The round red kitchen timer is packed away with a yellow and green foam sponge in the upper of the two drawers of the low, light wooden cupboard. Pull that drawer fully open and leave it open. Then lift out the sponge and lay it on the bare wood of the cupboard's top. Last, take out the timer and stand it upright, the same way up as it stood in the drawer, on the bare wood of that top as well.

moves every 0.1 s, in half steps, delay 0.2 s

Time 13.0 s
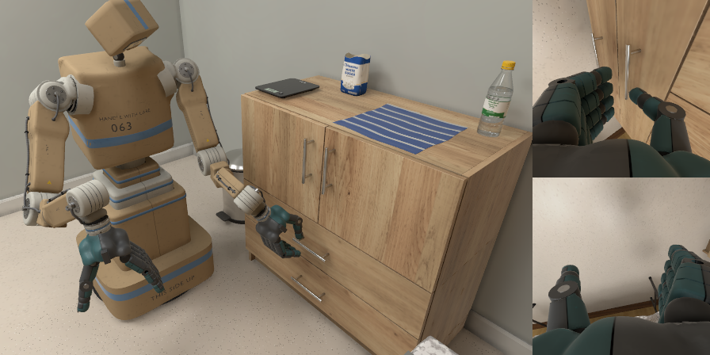C529 R404687436516598487590491544156t500404681i543593684m514593684r486593684l457593684e334659490 L525719526557579522561441553030t500529680i543474684m514474684r486474684l457474684e447666585

L536534524
L528524519
L521520514
L516520509
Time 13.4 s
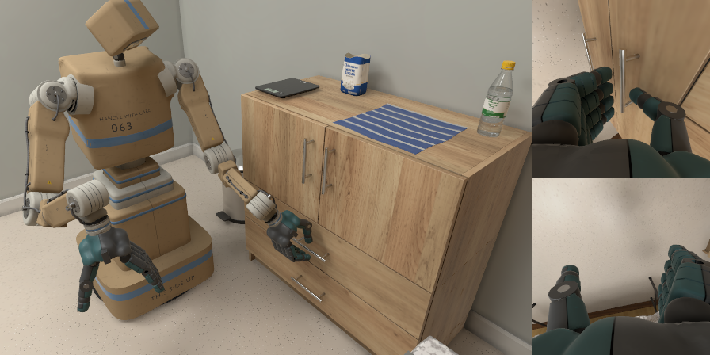C529 R404687436516598487590491544156t500404681i543593684m514593684r486593684l457593684e334659490 L533726531557579522561441553030t500529680i543474684m514474684r486474684l457474684e451665587

L514518508
L513516507
L507508505
hold
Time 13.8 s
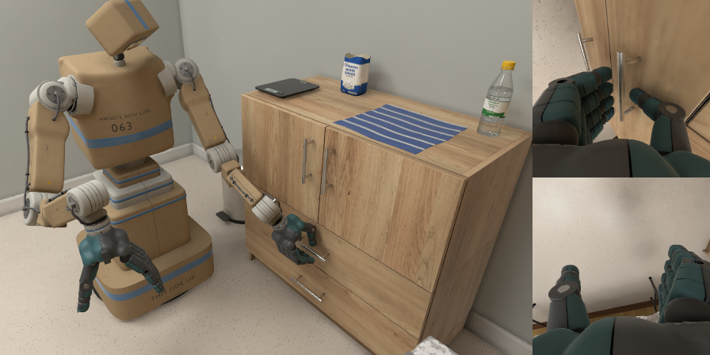C529 R404687436516598487590492544156t500404681i543593684m514593684r486593684l457593684e334659490 L537731533557579522561441553030t500529680i543474684m514474684r486474684l457474684e454664587

hold
Lt500499500i500502500m500502500r500502500l500502500
Lt500496500i500505500m500505500r500505500l500505500
Li500505500m500505500r500505500l500505500
Lt500496501i500505500m500505500r500505500l500505500
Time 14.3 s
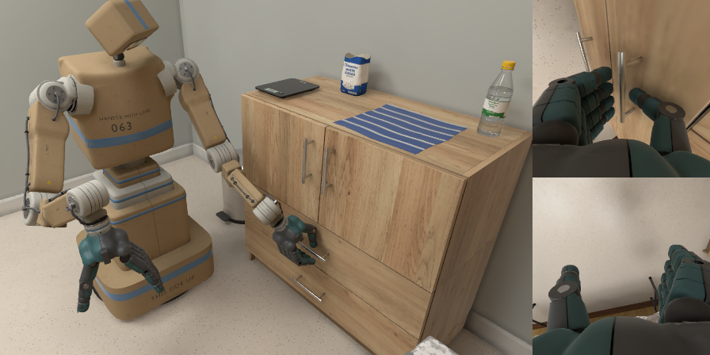C529 R404687436516598487590491544156t500404681i543593684m514593684r486593684l457593684e334659490 L537732532557579522561441553027t500528680i543475684m514475684r486475684l457475684e455663587

Lt500496501i500505500m500505500r500505500l500505500
Lt500496500i500505500m500505500r500505500l500505500
Lt500495500i500505500m500505500r500505500l500505500
L499496503t500494500i500505500m500505500r500505500l500505500
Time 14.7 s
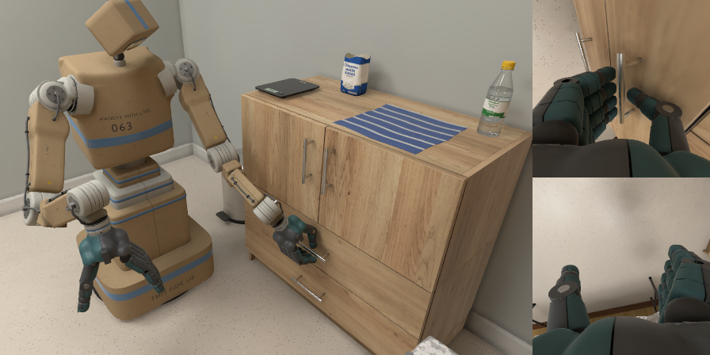C529 R404687436516598487590492544156t500404681i543593684m514593684r486593684l457593684e334659490 L537732533557579522561441553017t500524681i543481684m514481684r486481684l457481684e455663587

Li500505500m500505500r500505500l500505500
Lt500495500i500505500m500505500r500505500l500501500
Lt500499500i500506500m500506500r500506500l500499500
Lt500500499i500506499m500506499r500506499
Lt500491496i500504498m500504498r500504498l500504498
